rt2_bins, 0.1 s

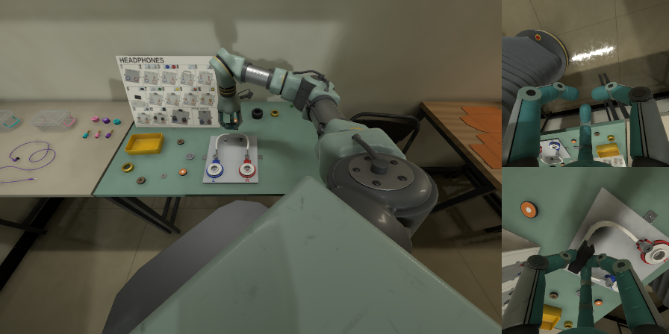R 542 -346 98, 0 0 -100, -76 65 0, 12, tips 0 -22 146, 6 7 144, -9 6 143. L 314 369 199, 0 0 -100, 43 91 0, 22, tips 0 19 133, 17 -10 132, -17 -9 133. Base. Head -41 55. Camera 79 -47 584, 42 -37 -82, -66 -75 0

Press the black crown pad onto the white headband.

0 128 128 122 128 128 128 255 128 128 128 128 128 128 128 128 128 128 128 128 128 128 128 215 128 128 128 128 128 128 128 128 128 128 128 128 128 128
